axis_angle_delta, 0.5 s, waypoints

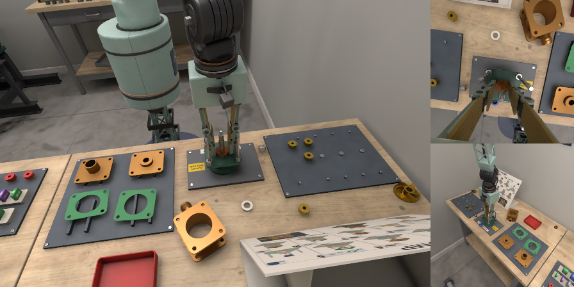R 276 -620 83, 0 1 -100, -100 1 0, 36. Camera 234 -1087 563, 4 70 -71, 99 -12 -7

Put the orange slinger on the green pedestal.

position: 0.0 0.0 -0.4; rotation: -0.84 0.53 -0.14 0.5; gripper: 4.7
